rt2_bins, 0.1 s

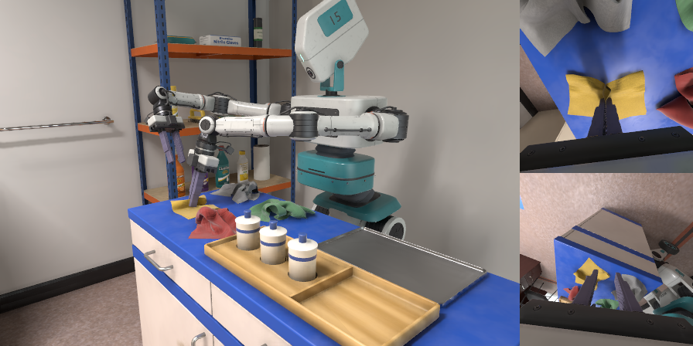R 529 -328 125, 1 50 -87, -97 -21 -13, 40. L 573 -135 17, 27 -8 -96, 6 100 -7, 3. Base. Camera 1114 934 404, -59 -77 -24, -79 61 -1

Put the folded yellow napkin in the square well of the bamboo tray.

0 128 128 128 128 128 128 176 128 128 132 128 125 128 255 128 128 128
